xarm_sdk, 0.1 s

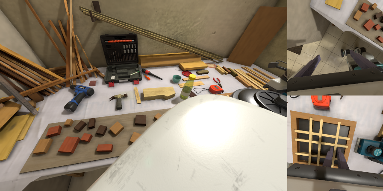R -102 -717 60, -1 0 -100, -61 -79 1, 18. L 330 330 226, 0 0 -100, 0 -100 0, 128. Base. Camera 125 -59 465, 48 -51 -71, -73 -68 0
right.set_servo_cartesian([-102.3, -716.5, 60.3, 179.5, 0.2, -37.9])
right.set_gripper_position(120)
left.set_servo_cartesian([330.1, 329.8, 225.7, 179.9, -0.3, -0.1])
left.set_gripper_position(850)
base.move(0.0, 0.0, 0.0)

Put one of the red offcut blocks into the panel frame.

right.set_servo_cartesian([-99.4, -715.2, 64.2, 179.5, 0.2, -37.4])
left.set_servo_cartesian([329.9, 330.2, 225.6, 179.9, -0.3, -0.1])
